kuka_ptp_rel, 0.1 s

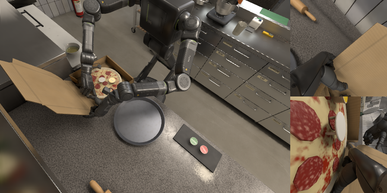R joints 84 14 -115 63 73 -12 -34, 655 1 -2, 68 -7 -73, 5 100 -4, 96, tips 10 -31 113, 26 150 87, 6 44 74, -10 40 66, -21 39 60. L joints 58 33 -50 73 54 -45 104, 694 157 119, 40 -84 -38, -70 -54 46, 55, tips 15 0 124, 15 -96 125, 6 -44 74, -10 -40 66, -21 -39 60. Torso joints 337. Base. Camera 756 532 765, -43 -30 -85, -71 69 12

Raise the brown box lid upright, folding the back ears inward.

R: PTP_REL {A1 -0.05, A2 -0.04, A3 -0.04, A4 -0.08, A5 0.08, A6 0.05, A7 -0.07}
L: PTP_REL {A1 -0.49, A2 0.96, A3 -0.72, A4 1.33, A5 -0.96, A6 1.69, A7 0.68}
L: GRIP(52.4)
